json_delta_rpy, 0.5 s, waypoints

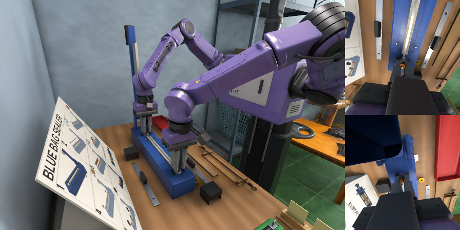R 548 -155 889, 0 0 -100, -100 0 0, 13. L 547 119 889, 0 0 -100, -100 -1 0, 13. Base. Camera 788 493 1231, -46 -81 -37, -87 49 3

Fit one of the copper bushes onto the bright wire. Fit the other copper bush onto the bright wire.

{"right": {"position": {"x": 0.2, "y": -0.1, "z": -8.1}, "grip": 0.29}, "left": {"position": {"x": 0.0, "y": -0.1, "z": -8.5}, "rotation": {"roll": 0.0, "pitch": -0.1, "yaw": 0.0}, "grip": 0.29}}
